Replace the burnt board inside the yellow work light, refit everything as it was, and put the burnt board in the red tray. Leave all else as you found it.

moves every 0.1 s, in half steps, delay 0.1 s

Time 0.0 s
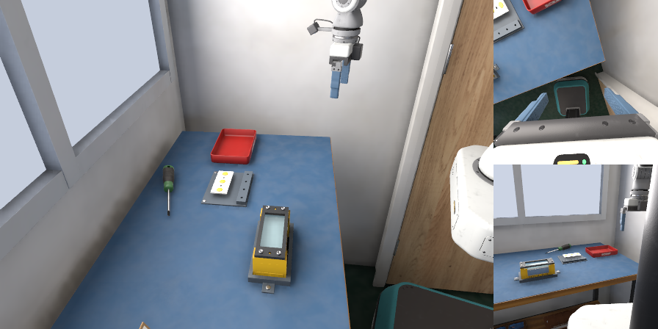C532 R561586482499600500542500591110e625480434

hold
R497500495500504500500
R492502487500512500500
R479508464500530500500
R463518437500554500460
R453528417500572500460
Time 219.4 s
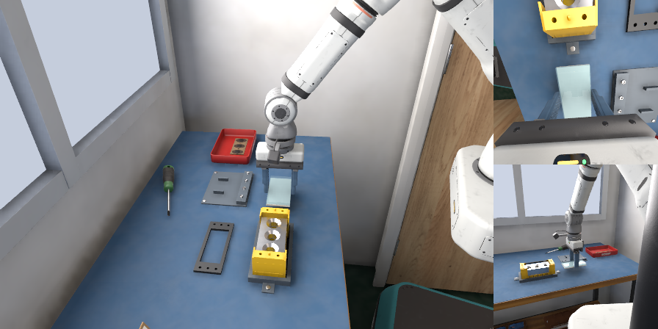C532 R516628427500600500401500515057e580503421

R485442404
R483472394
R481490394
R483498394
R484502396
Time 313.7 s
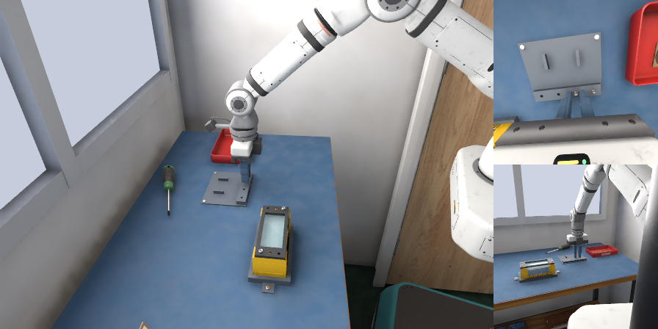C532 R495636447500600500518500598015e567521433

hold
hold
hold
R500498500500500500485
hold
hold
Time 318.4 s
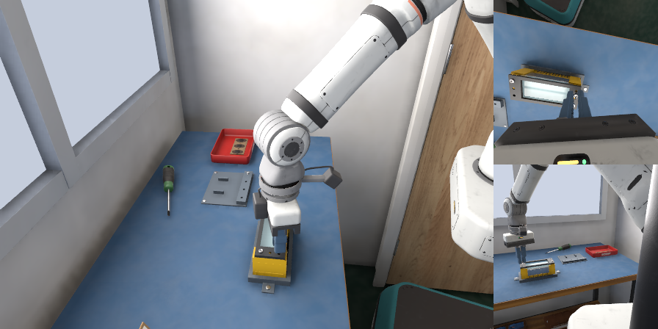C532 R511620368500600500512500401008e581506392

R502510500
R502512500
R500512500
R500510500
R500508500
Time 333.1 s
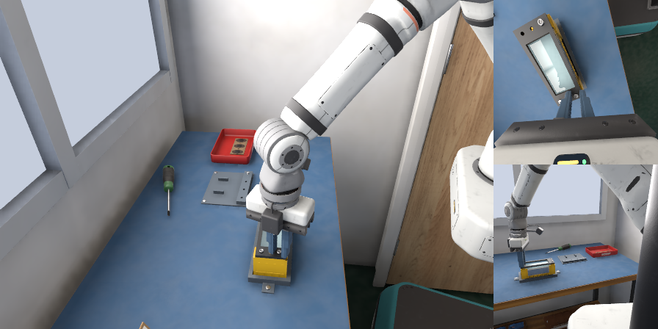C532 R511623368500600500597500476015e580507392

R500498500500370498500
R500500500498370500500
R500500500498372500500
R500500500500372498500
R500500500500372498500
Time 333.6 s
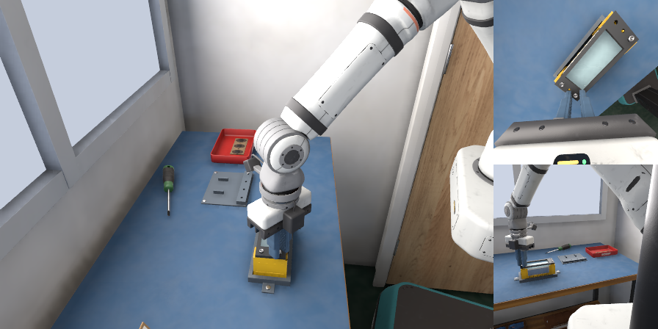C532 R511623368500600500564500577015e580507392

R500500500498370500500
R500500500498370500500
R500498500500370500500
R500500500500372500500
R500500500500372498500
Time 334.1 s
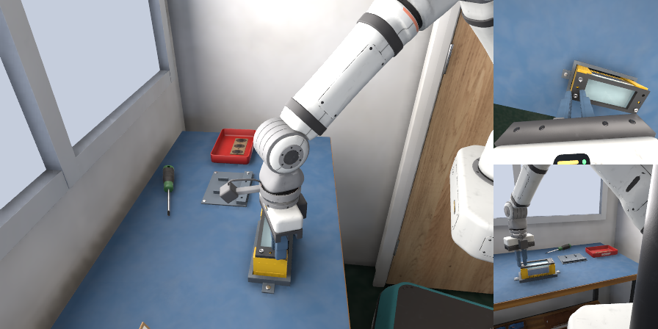C532 R511623368500600500458500591015e580507392

R500500500500372498500
R500500498500370500500
R502500500498370500500
R502498500498370500500
R500498500500372500500
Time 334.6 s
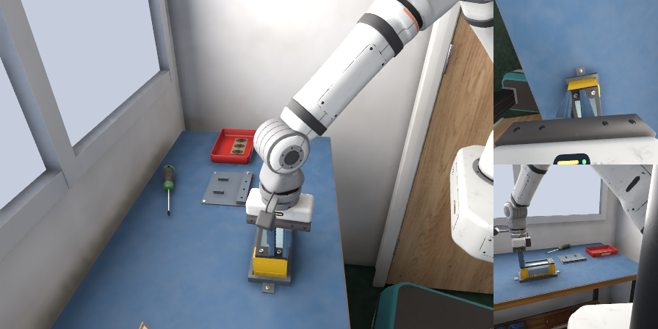C532 R511623368500600500400500501015e580507392

R500500500500372500500
R500500500500380500500
R500500500500420500500
R500498500500466500500
hold
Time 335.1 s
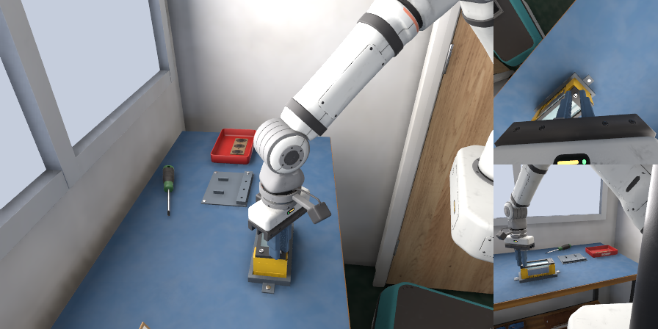C532 R511623368500600500429500429015e580507392

hold
hold
R500500500500550500485
R500500500500600500500
R500500500500628500500
R500500500502628500500
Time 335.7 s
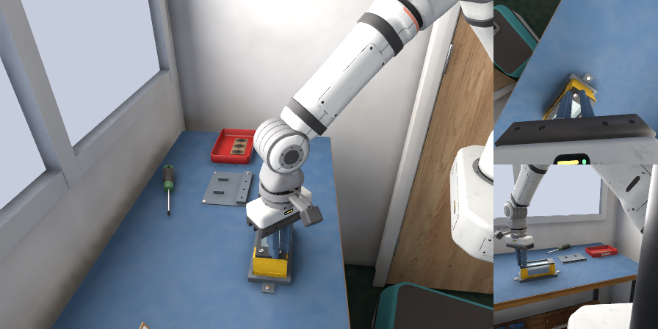C532 R511623368500600500406500465009e580507392

R500500500502628500500
R500500500502630500500
R500500500500630502500
R500500500500630502500
R500500500500628502500
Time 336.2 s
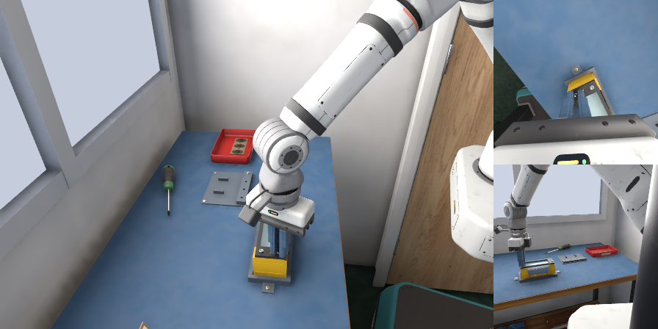C532 R511623368500600500428500569008e580507392

R500500500502628500500
R500500500502628500500
R500500500500630500500
R500500502500630502500
R500500502502630502500
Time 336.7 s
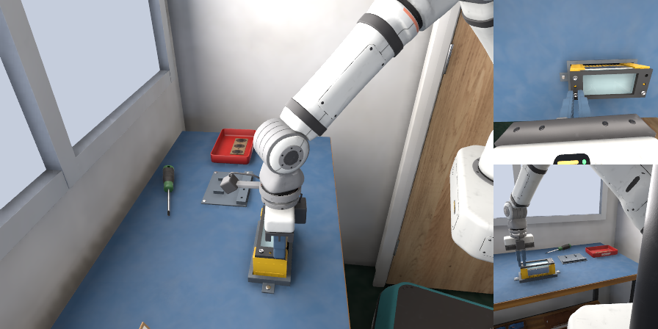C532 R511623368500600500531500595008e580508392

R500500502502628500500
R500500502500628500500
R500500502500630500500
R500500502502630500500
R500500502502630500500
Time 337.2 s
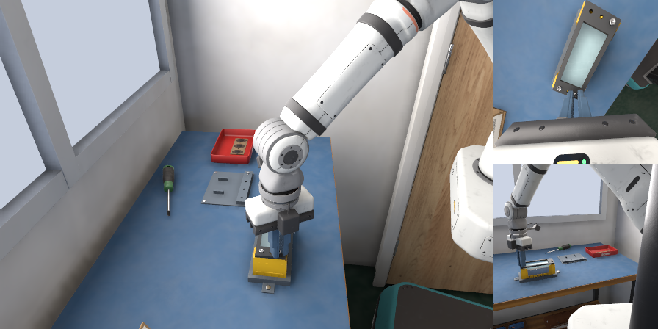C532 R511623368500600499599500513008e580508392

R500500502502628500500
R500500502502628502500
R500500502502612502510
R500500502502530500507
R500500502500438500500
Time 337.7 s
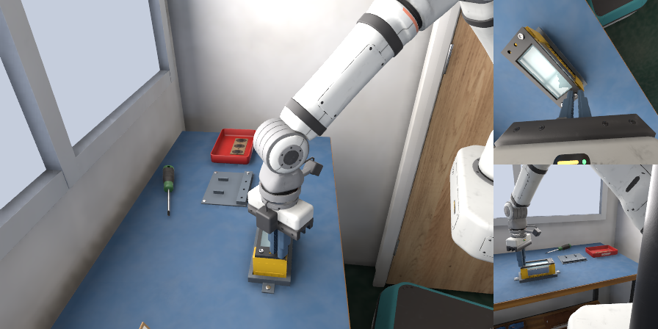C532 R511623368500600500562500422009e580508392

R500500500500384500500
R502500498500372500500
R500498498500370500500
R500498500500370498500
R500498500500370498500
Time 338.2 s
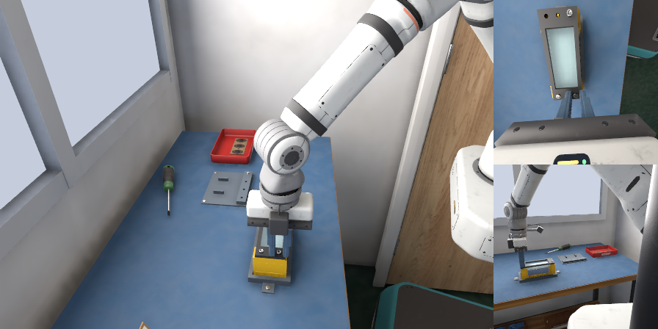C532 R511623368500600500600500510015e580508392

R500500500498372498500
R500500500498372500500
R500500502498372500500
R502500500500370500500
R500500500500370500500
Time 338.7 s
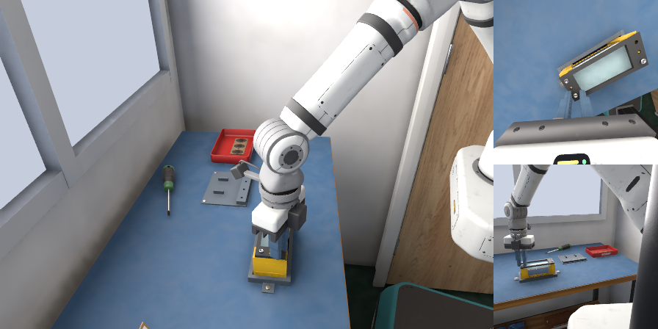C532 R511623368500600500535500594015e580507392

R500500500500370498500
R500500500500372498500
R500500500500372500500
R500500500498372500500
R500498500498370500500
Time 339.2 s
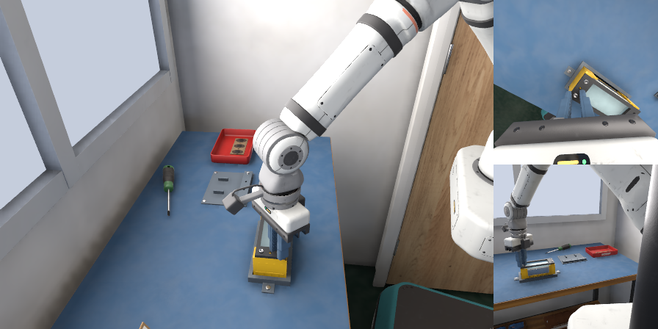C532 R511623368500600500430500572015e580508392

R500500500500370498500
R500500500500370500500
R500500500500372500500
R502498500500372500500
R502498500500372500500
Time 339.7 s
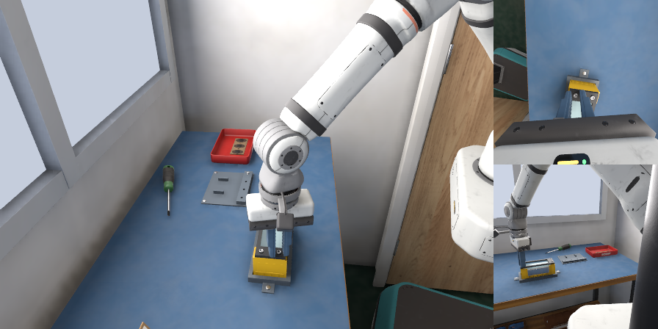C532 R511623368500600500402500479015e580508392

R500500500498370498500
R500500500498370498500
R500500500500370500500
R500500500500380500500
R500498500500422500500
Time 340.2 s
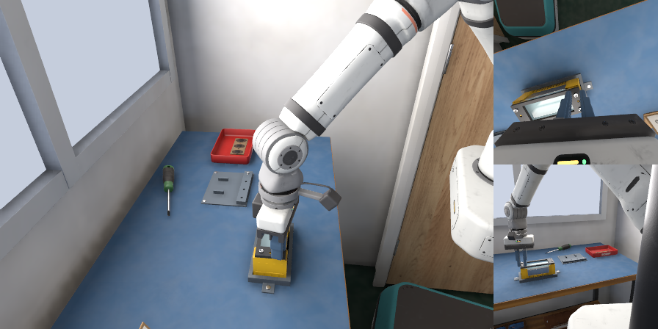C532 R511623368500600500487500401015e580508392

R500500500500466500500
hold
hold
hold
R500500500500502500485
hold
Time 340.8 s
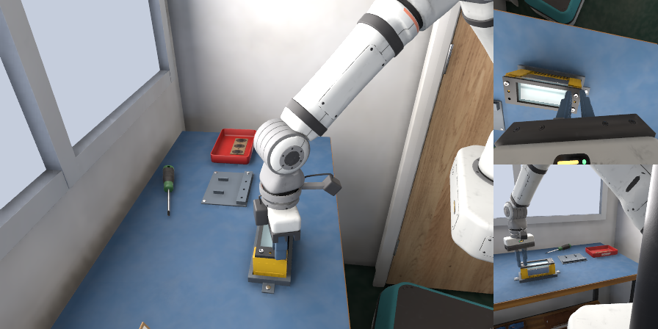C532 R511623368500600500512500401015e580508392

hold
hold
hold
hold
R500498500500526500500
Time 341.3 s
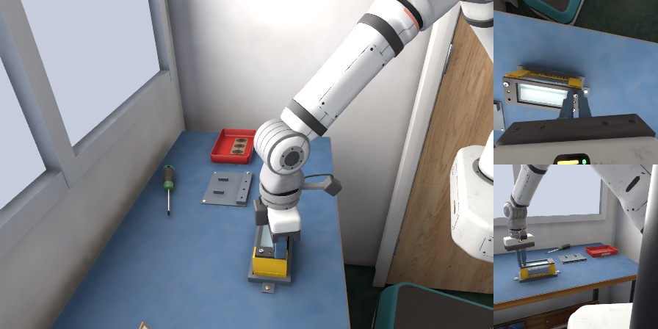C532 R511623368500600500511500401008e580508392

R500498500500574500500
R500498500500612500500
R500498502500626502500
R500498502500628502500
R500500502502630500500
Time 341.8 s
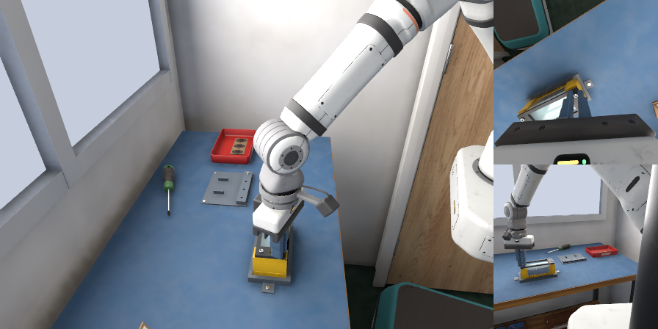C532 R511623368500600500431500428008e580507392

R500500502502630500500
R500498502502630500500
R500498502502628500500
R500498502502628500500
R500500502502630502500
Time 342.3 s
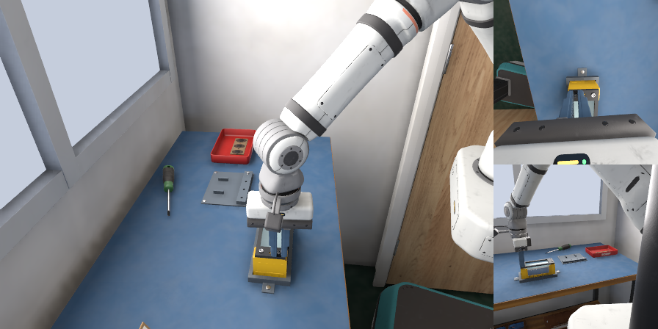C532 R511623368500600500405500531008e580508392

R500498502502630502500
R500498502500628500500
R500498502500628500500
R502500502502630500500
R502500500502630500500
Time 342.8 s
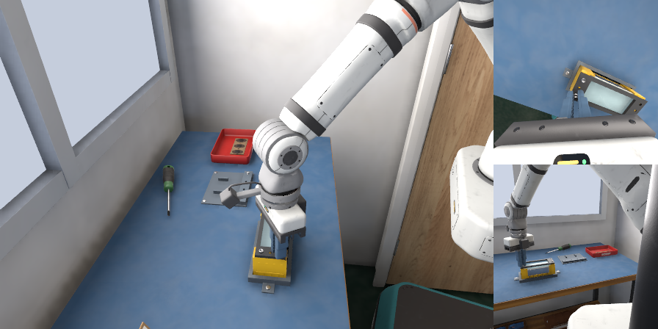C532 R511623368500600500487500599008e580508392

R502500500502630500500
R500500500502628502500
R500500500502628502500
R500500500500628500500
R500500500500630500500
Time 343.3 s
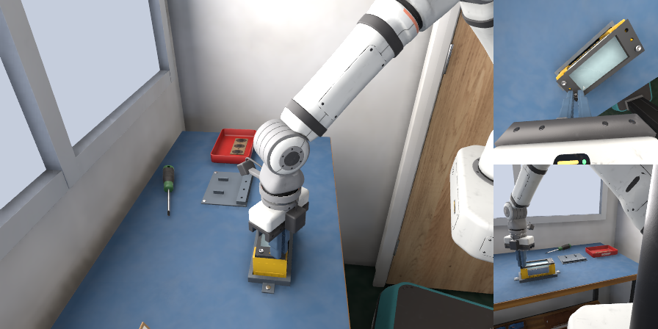C532 R511623368500600500583500555008e580508392

R500500500500630500500
R500500500502630502500
R500500500502630502500
R500500500500602502500
R500500500500554500500
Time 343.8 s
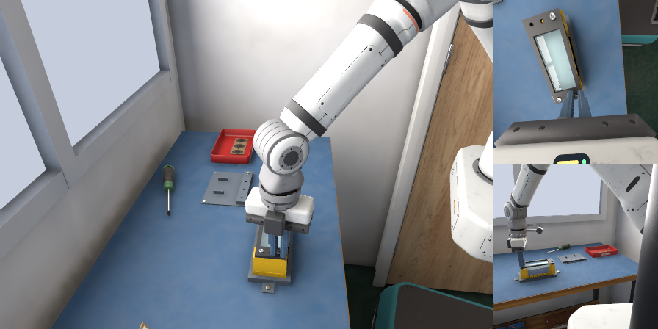C532 R511623368500600500588500453008e580508392

hold
hold
hold
R500500500500548500500
R500500500500582500510
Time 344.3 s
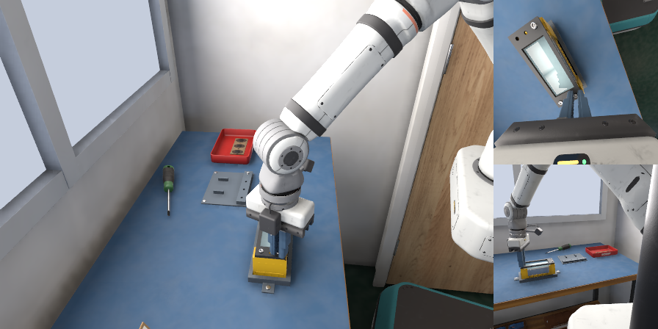C532 R511623368500600500579500439008e580508392

R500500500500526500507
R500500500500436500500
R500500500500384500500
R500500500500372500500
R500500500498370500500
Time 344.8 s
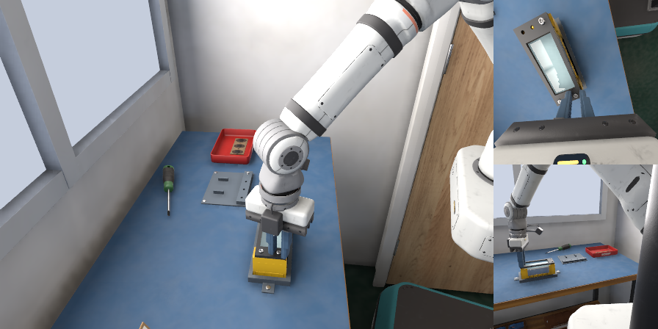C532 R511624368500600500597500477015e580508392

R500500500498378498500
R500500500500422500500
R500500500500468500500
hold
hold
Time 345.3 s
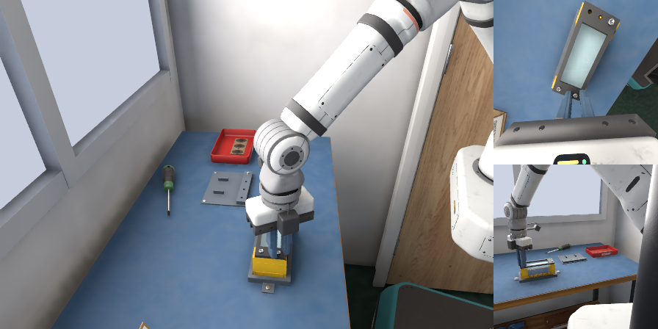C532 R511623368500600500594500534015e580508392

R500500500500500500485
hold
hold
hold
R500500500500508500500
R500500500500550500500
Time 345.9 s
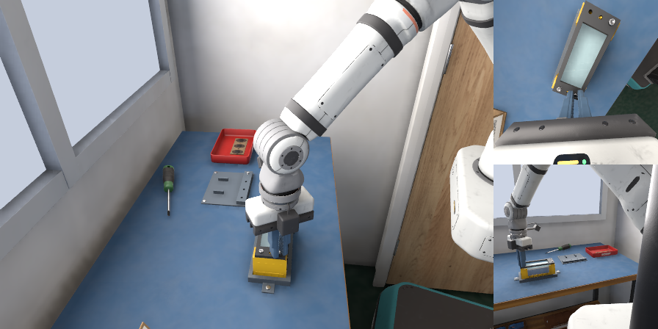C532 R511623368500600500594500534008e580508392

R500500500500596500500
R500500500500624500500
R500500500502620500500
R500500500502580500500
R500500500500534500500
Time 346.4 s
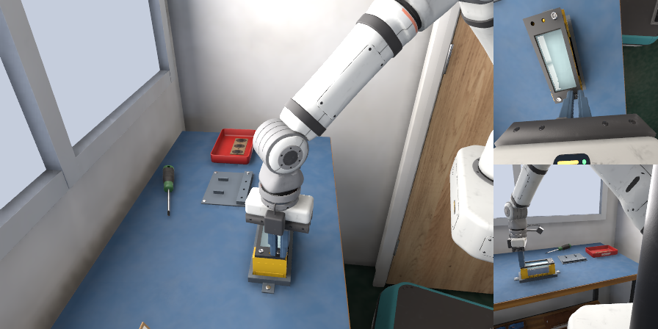C532 R511623368500600500589500454008e580508392

hold
hold
R500500500502530500500
R500500500502556500500
R500500500500564502500
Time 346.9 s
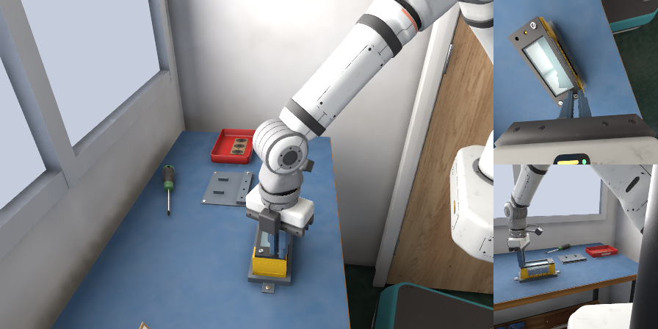C532 R511623368500600500578500437008e580508392

R500500500500554502510
R500500500500532500507
R500500500
R500500500500502500500
hold
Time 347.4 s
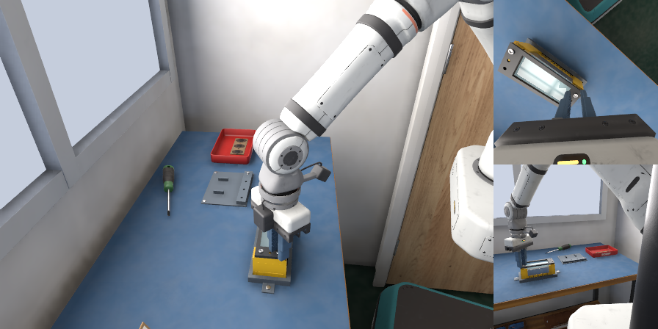C532 R511624368500600500555500417015e580508392

hold
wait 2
R499486506500496500500
R497474516500488500500
R493474545500466500500
R488486577500444500500
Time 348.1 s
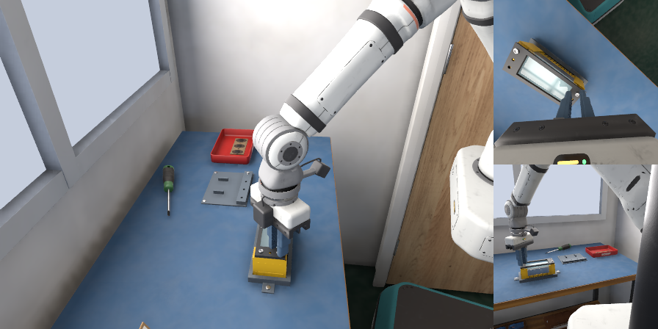C532 R511620370500600500560500420015e581506394

R482496602500424500500
R480498612500416498500
R482500615500412498500
R481500616500410500500
R481500618500410500500
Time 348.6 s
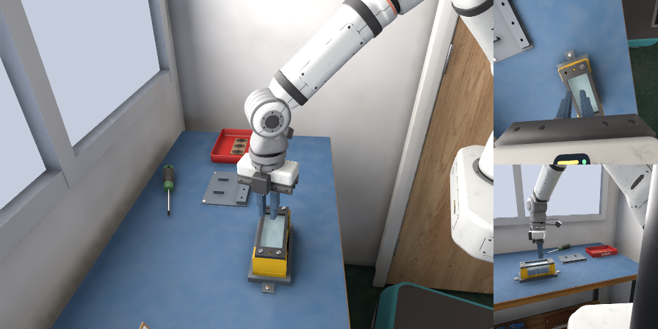C532 R506619396500600500597500475015e579505408

R481500616500410500500
R479508616500410498500
R479516616500410500500
R479530616500412500500
R479540616500412500500
